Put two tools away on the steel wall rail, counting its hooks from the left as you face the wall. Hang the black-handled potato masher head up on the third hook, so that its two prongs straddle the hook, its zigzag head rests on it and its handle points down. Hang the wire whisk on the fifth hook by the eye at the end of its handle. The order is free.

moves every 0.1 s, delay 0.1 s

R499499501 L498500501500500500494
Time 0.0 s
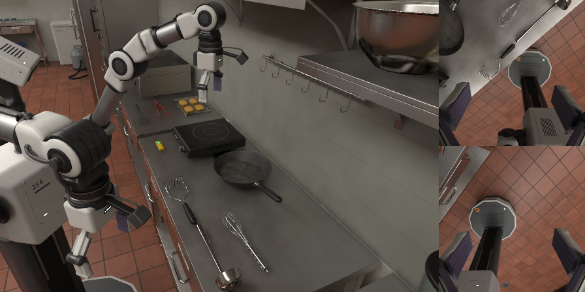C530 R451609343500600500465500406096e376555371 L494579459500600500465500406096e428560484

L499504500500501500500
L501511498500502500492
R498500500 L505523494500504500500
L509536491500507500495
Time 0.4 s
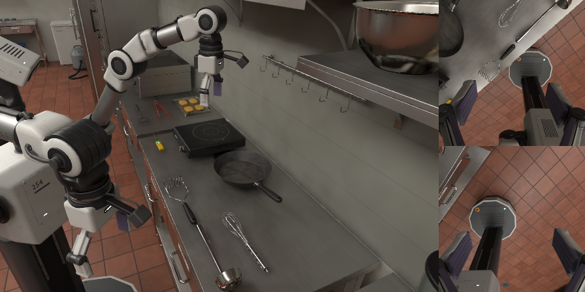C530 R451609343500600500465500406096e376555371 L496583458500600500462500407085e428560484

L512546489500509500500
L513550488500510499494
L513552488499510499500
L513552488499510499495
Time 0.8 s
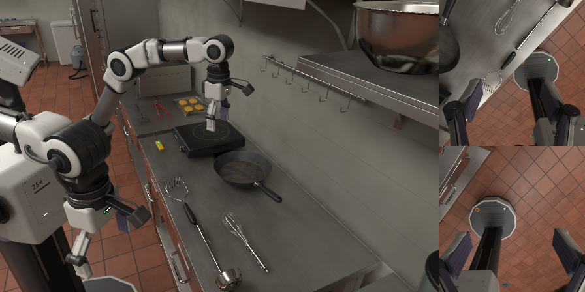C530 R451609343500600500465500406096e376555371 L501601454500600501452500412073e428560482

L513552488500510499500
L514552488500510499495
L514553488500510500500
L514552488499510500494
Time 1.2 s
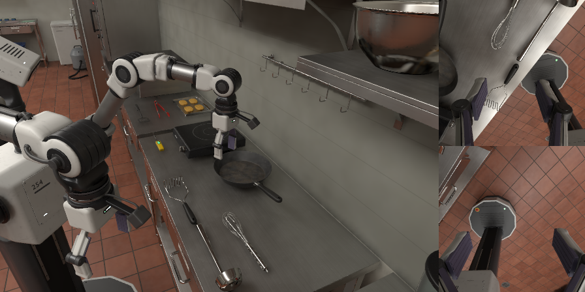C530 R451609343500600500465500406096e376555371 L507622449500600500440500420062e432564479

R499499501 L514552488499510499500
L514552488499510499500
L514552487500510499500
L514552487500510499500
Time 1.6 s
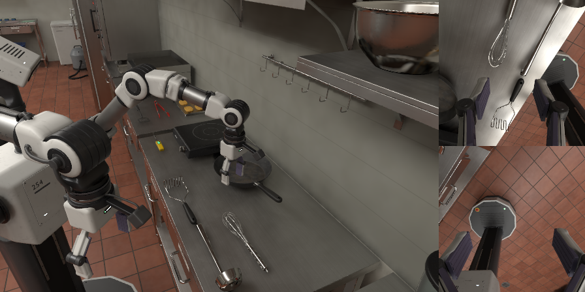C530 R451609343500600500465500406096e376555371 L513646443499600500429499430056e442575473

L514553487500510499500
L514553488499510499500
L514553488499510499500
L514552488499510499500
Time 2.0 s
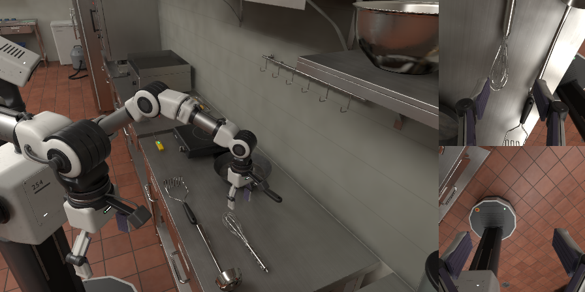C530 R451609343500600500465500406096e376555371 L520667438499600500420499441056e450588468

L513549489500509499500
L512544490500508499500
L509534492500507499500
L505523495499505499500
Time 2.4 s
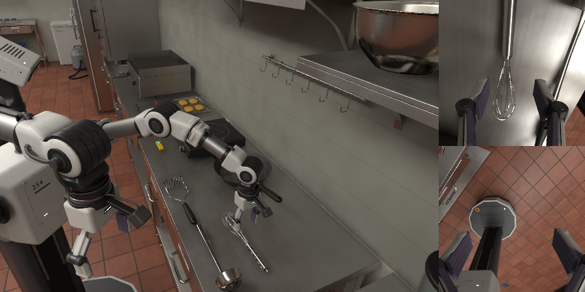C530 R451609343500600500465500406096e376555371 L525685434499600501413499450056e457603464

L502511498
hold
L499500500
hold
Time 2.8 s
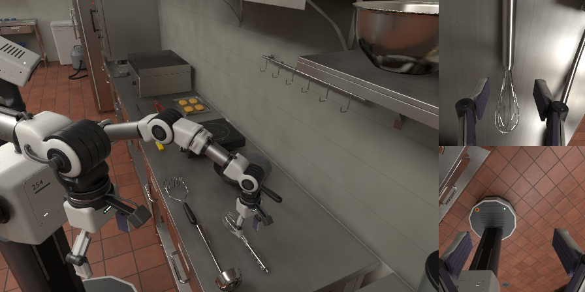C530 R451609343500600500465500406096e376555371 L526689433500600500412500452056e458605464

hold
hold
hold
L498498502
hold
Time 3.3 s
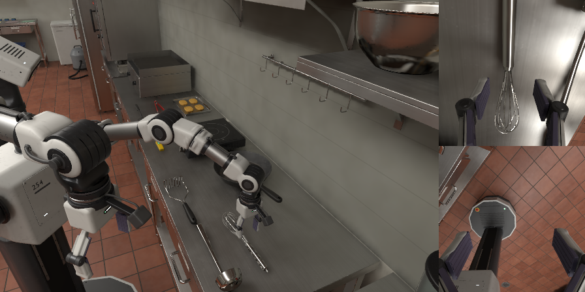C530 R451609343500600500465500406096e376555371 L526689433500600500412500452056e458605464

L498498501
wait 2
L499500501
L501504498
L504510494
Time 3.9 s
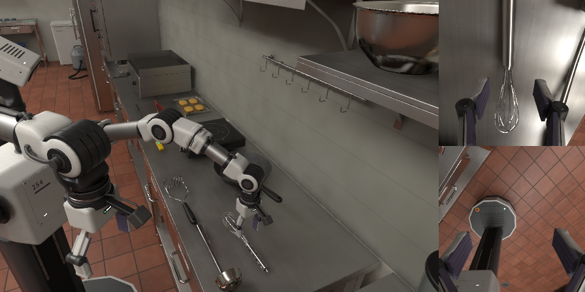C530 R451609343500600500465500406096e376555371 L526688433500600500412500452056e458605464

L507520489
L510527486501500500500
L509529487
L506527491
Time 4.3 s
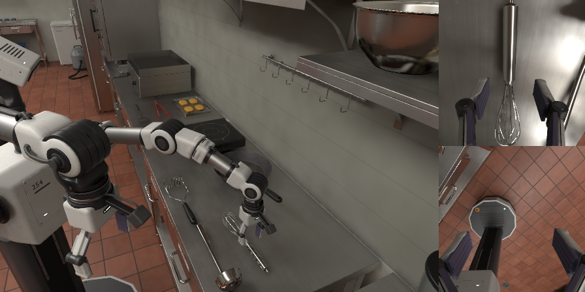C530 R451609343500600500465500406096e376555371 L529695429499600500412500452056e461617461

L502522496
L500518499
L499512501
L498508501
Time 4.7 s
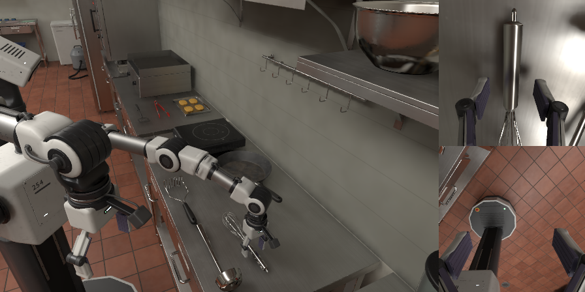C530 R451609343500600500465500406096e376555371 L531705426499600501412500452056e462631460

hold
hold
hold
L497499502500500499460
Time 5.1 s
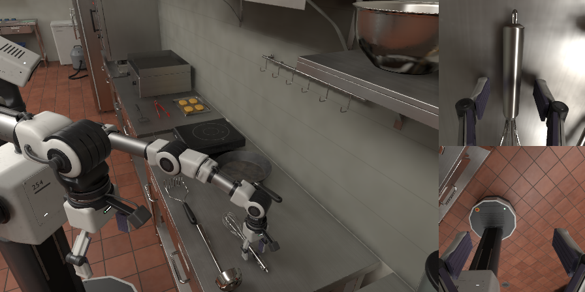C530 R451609343500600500465500406096e376555371 L531708426500600501412500452056e463633460

L497499502500500499460
L497498502500500500460
L498498501499500500471
hold
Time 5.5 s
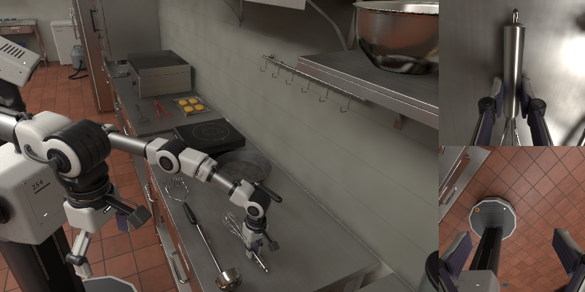C530 R451609343500600500465500406096e376555371 L531707426500600501412500452019e463632460

L497499502500500500500
hold
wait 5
L496498502
hold
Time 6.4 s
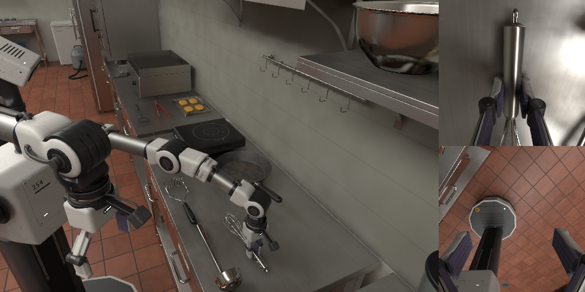C530 R451609343500600500465500406096e376555371 L531708426500600501412500452019e462631460

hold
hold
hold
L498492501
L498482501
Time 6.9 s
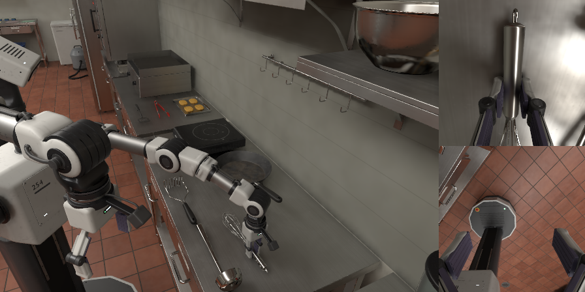C530 R451609343500600500465500406096e376555371 L531707426500600501412500452019e462630460

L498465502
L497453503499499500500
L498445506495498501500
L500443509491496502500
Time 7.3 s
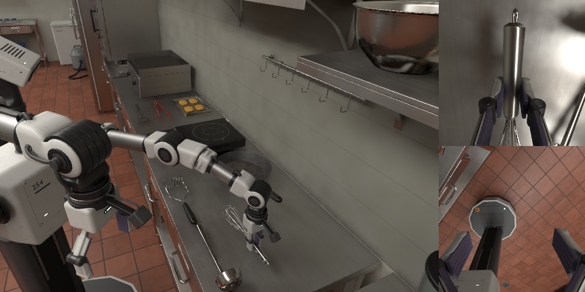C530 R451609343500600500465500406096e376555371 L531696426500600500412500452019e461622460

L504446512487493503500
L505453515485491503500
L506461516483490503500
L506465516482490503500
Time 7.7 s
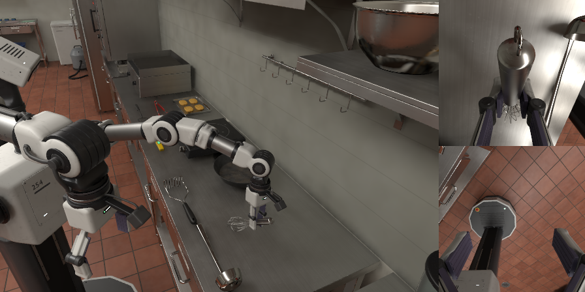C530 R451609343500600500465500406096e376555371 L533675430498599484417490445018e461607468

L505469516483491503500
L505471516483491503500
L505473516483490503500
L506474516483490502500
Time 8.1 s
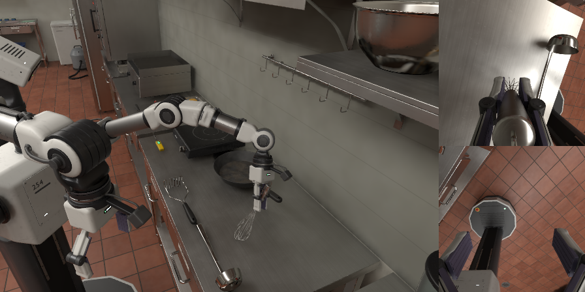C530 R451609343500600500465500406096e376555371 L535662436499592461426473439018e461598480

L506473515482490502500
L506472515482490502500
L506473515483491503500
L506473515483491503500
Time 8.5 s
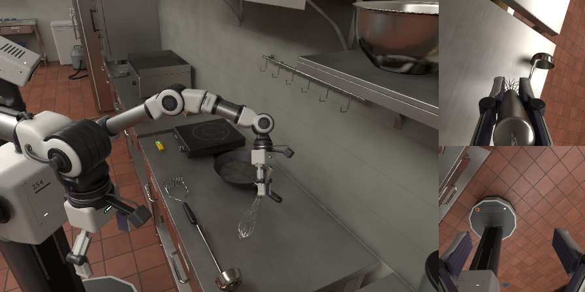C530 R451609343500600500465500406096e376555371 L539652442503580439436455438018e460592492

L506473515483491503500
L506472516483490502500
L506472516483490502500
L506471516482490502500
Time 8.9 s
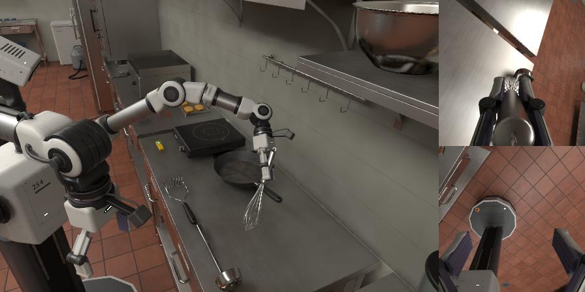C530 R451609343500600500465500406096e376555371 L542641449510564423446439443018e459590502

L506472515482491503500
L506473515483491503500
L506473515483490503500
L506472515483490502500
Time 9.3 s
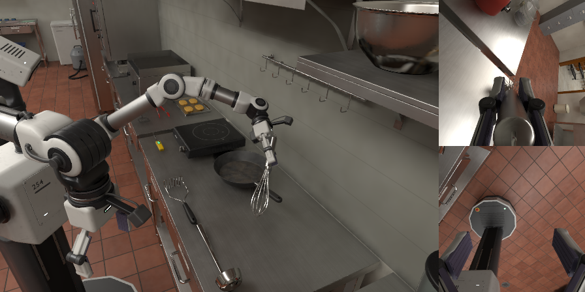C530 R451609343500600500465500406096e376555371 L545630455519544412455424453018e458588512

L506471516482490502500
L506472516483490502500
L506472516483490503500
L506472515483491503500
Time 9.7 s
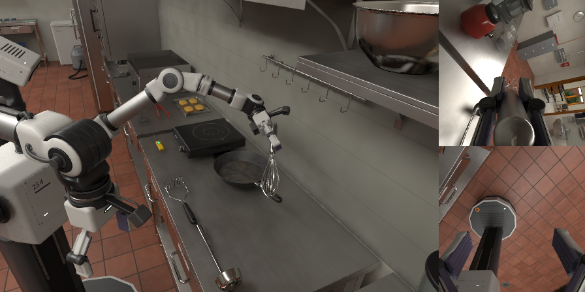C530 R451609343500600500465500406096e376555371 L548619462531523408463413467018e455586520

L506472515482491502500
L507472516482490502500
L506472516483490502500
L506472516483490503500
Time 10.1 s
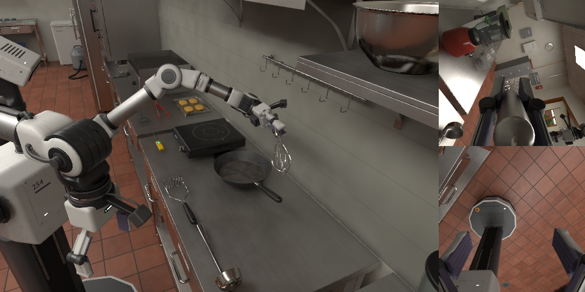C530 R451609343500600500465500406096e376555371 L552607469544499410471405487018e452584526

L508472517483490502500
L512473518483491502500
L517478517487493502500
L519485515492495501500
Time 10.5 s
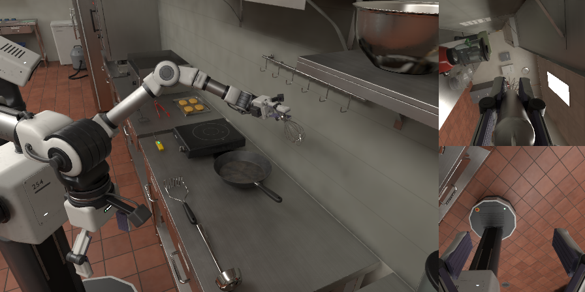C530 R451609343500600500465500406096e376555371 L555598476554482418474404503018e451583528

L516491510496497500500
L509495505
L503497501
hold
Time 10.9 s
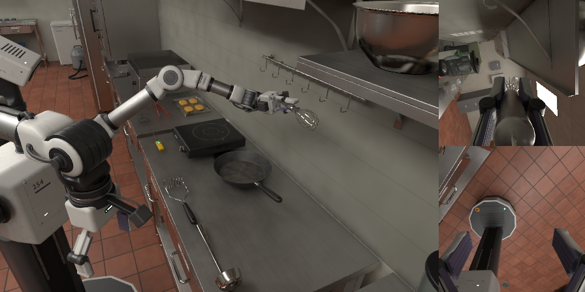C530 R451609343500600500465500406096e376555371 L563594480558477422475404510018e454587527

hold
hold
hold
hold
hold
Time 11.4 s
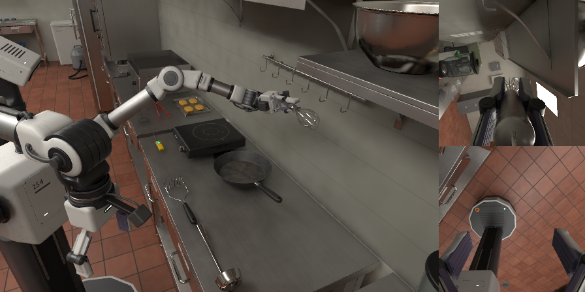C530 R451609343500600500465500406096e376555371 L563594480558477422475404510018e454587527

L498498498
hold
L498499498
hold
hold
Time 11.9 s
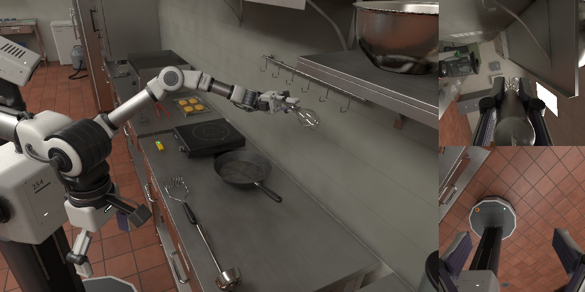C530 R451609343500600500465500406096e376555371 L563594480558477422475404510018e454587526

L498498499
L497499499
L495501498503501500500
L492505496506504499500
L488510493511507498500
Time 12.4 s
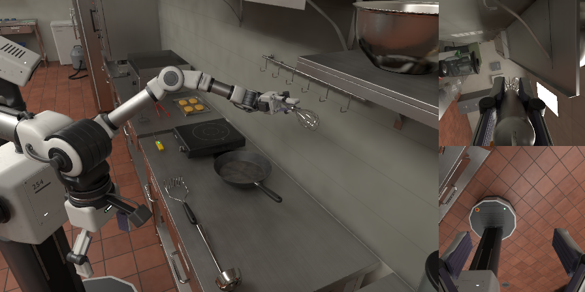C530 R451609343500600500465500406096e376555371 L562595480557479421475404508018e454587527

L485515492515509497500
L483517492517509497500
L482518491517510497500
L481518490518510498500
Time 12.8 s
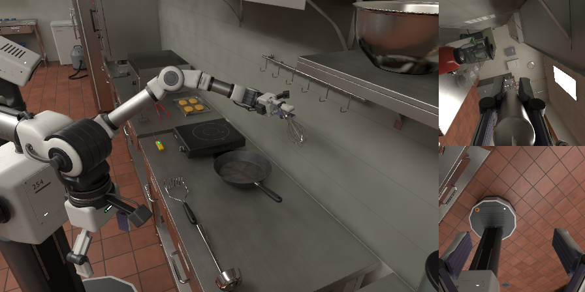C530 R451609343500600500465500406096e376555371 L558600477548492413472404494018e454587527

L482518490518510498500
L482517491518510497500
L482518491518511497500
L482518492518511497500
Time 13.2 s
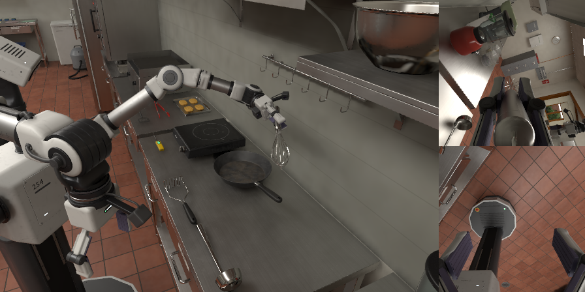C530 R451609343500600500465500406096e376555371 L551609473535515407465410472018e454586526

L482518491518510498500
L482518491518510498500
L481518491518510497500
L481518492518511497500
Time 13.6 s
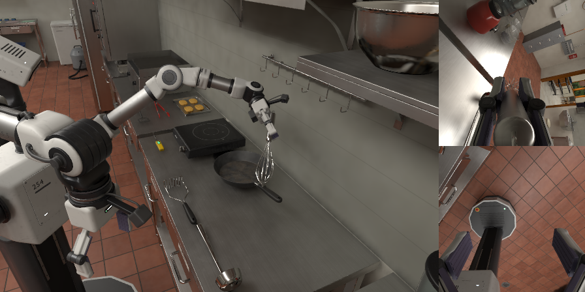C530 R451609343500600500465500406096e376555371 L544617470522537410458420457018e453584522

L482517492518510497500
L483517492518510497500
L482517492518510497500
L482518492518510498500
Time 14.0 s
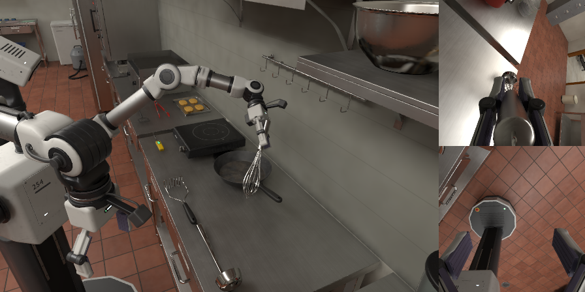C530 R451609343500600500465500406096e376555371 L538625467512558419448435445018e452582517

L482518492518510498500
L482518493518510498500
L483517493518510497500
L483517493518510497500
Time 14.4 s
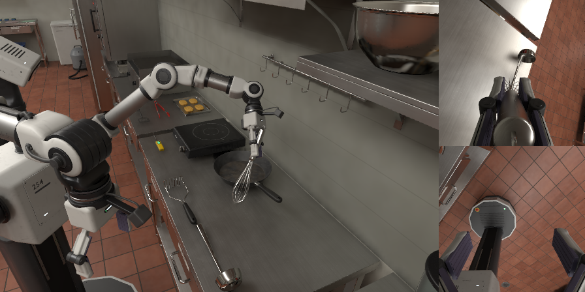C530 R451609343500600500465500406096e376555371 L531633464504576435438451439018e451578510

L482518493518510497500
L482518493518510497500
L483517493518510497500
L483517493518510498500
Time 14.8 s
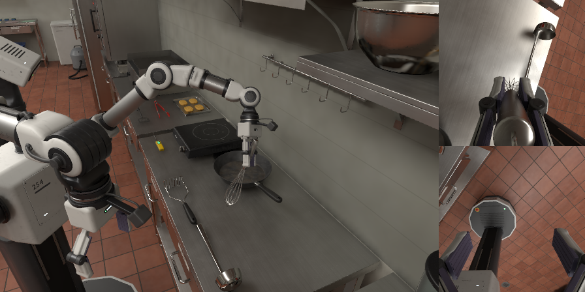C530 R451609343500600500465500406096e376555371 L526640462500588453429467438018e449576504

L483517493518510498500
L483517493518510497500
L483520493518510497500
L484525493518510497500
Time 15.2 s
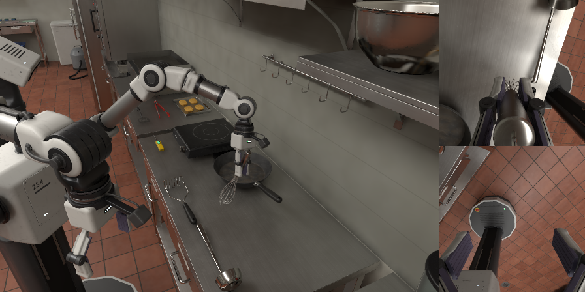C530 R451609343500600500465500406096e376555371 L520647459498597476419484443018e447574493

L487530493516509498500
L491534493511506498500
L496535493506503499500
L500535494
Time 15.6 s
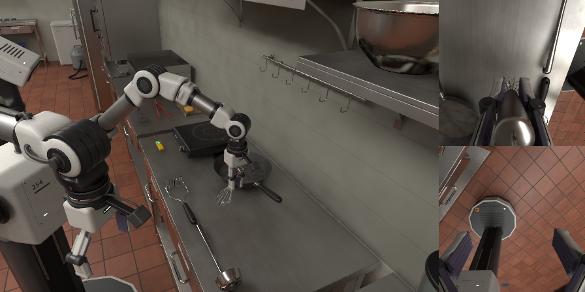C530 R451609343500600500465500406096e376555371 L515659456499600498413498451018e446575482

L503530492
L505523488
L507517484
L508515481
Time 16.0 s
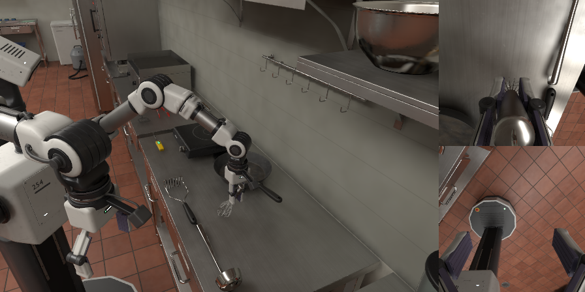C530 R451609343500600500465500406096e376555371 L517672451499600501412500452018e451584475

L509516481
L510517481
L510518481
L510519480
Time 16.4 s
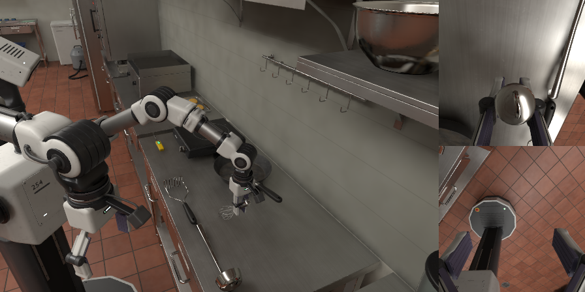C530 R451609343500600500465500406096e376555371 L520677444498600502412500452018e453591470

L510521481
L510522481
L509523482
L509524483
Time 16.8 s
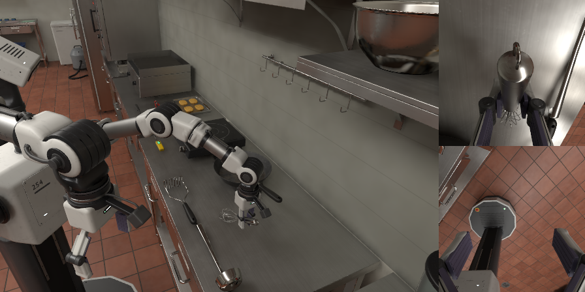C530 R451609343500600500465500406096e376555371 L525686437498600502412499452019e457602465

L508525484
L507525486
L506524488
L505522490
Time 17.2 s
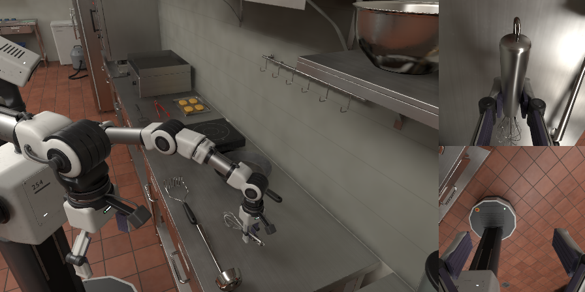C530 R451609343500600500465500406096e376555371 L528697429498600502412499452019e461619461

L503520492
L503517494
L502514496
L501510497
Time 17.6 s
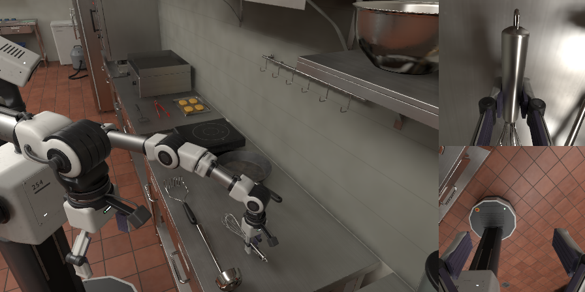C530 R451609343500600500465500406096e376555371 L530704426499600501412500452018e462628460

L500506498
hold
hold
hold
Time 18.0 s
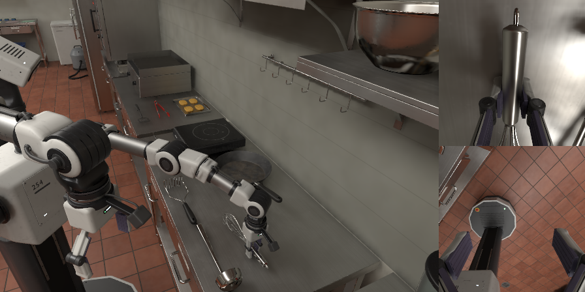C530 R451609343500600500465500406096e376555371 L531707425499600501412500452018e462632460

L499492501
L499482501
L498466502499500500500
L497453503499499500500
